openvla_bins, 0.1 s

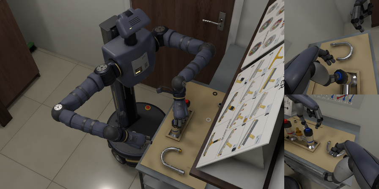R 3 228 1641, 25 18 95, 93 24 -29, 54, tips 15 12 124, 24 81 125, 7 81 125, -10 40 66, -22 39 59. L 181 148 1670, 2 64 77, -6 -76 64, 32, tips 15 -24 125, 23 -70 125, 6 -71 126, -10 -40 66, -22 -39 59. Base. Camera 1556, -7 -63 -77

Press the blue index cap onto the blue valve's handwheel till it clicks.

128 128 128 128 128 128 145 128 128 128 128 128 128 128 128 128 128 128 128 128 128 128 128 124 131 128 128 128 77 128 128 128 128 128 128 128 128 128 128 128 128 128 128 128 128 128 128
